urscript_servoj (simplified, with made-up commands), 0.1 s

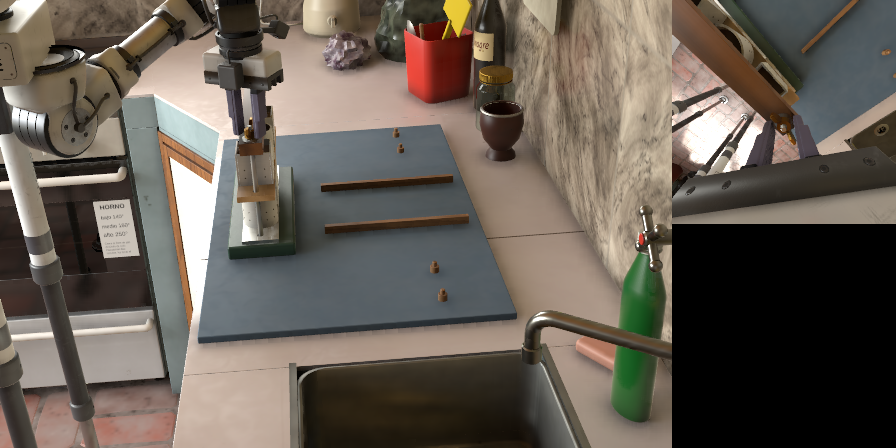R joints -50 107 60 124 -122 -104 37, 557 -98 231, 0 0 -100, 87 -49 0, 27. Torso joints 672. Base. Camera 641 -1421 767, 3 88 -48, 100 -6 -6
servoj([-0.8745, 1.8660, 1.0432, 2.1614, -2.1248, -1.8103, 0.6486])
rq_move(193)
set_torso([0.672])
set_base([0.000, 0.000, 0.0000])

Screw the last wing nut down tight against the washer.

servoj([-0.8697, 1.8793, 1.0216, 2.1388, -2.1442, -1.8289, 0.6500])
